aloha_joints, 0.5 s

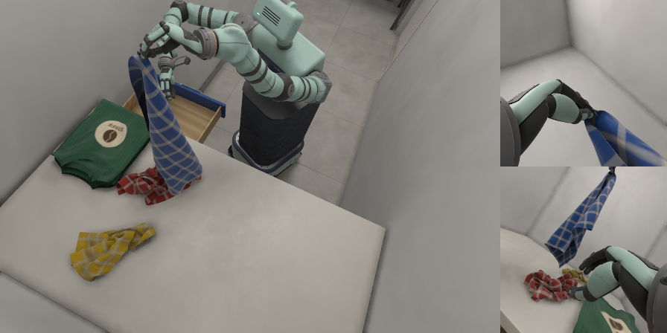R joints 79 76 -52 110 99 -19 19, 601 -108 1010, 28 63 -72, 62 46 64, 35, tips 13 17 104, 17 64 105, 4 65 105. L joints 133 31 -12 31 36 -46 20, 744 138 1474, 92 -17 -35, -34 6 -94, 0, tips 13 -35 105, 17 -42 105, 4 -40 104. Torso joints 133. Base. Camera 910 601 1898, -36 -28 -89, -76 65 10
[2.315, 0.540, -0.203, 0.549, 0.627, -0.797, 0.353, 0.00, 0.013, -0.035, 0.105, 0.017, -0.042, 0.105, 0.004, -0.040, 0.104, 1.372, 1.335, -0.903, 1.923, 1.733, -0.330, 0.323, 0.44, 0.013, 0.017, 0.104, 0.017, 0.064, 0.105, 0.004, 0.065, 0.105, 0.133, 0.000, 0.000, 0.000]

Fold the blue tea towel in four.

[2.315, 0.540, -0.204, 0.550, 0.626, -0.797, 0.355, 0.00, 0.019, -0.073, 0.080, 0.016, -0.020, 0.091, 0.004, -0.029, 0.097, 1.360, 1.171, -0.911, 1.783, 1.801, -0.240, 0.419, 0.47, 0.013, 0.015, 0.104, 0.017, 0.065, 0.105, 0.004, 0.065, 0.105, 0.133, 0.000, 0.000, 0.000]
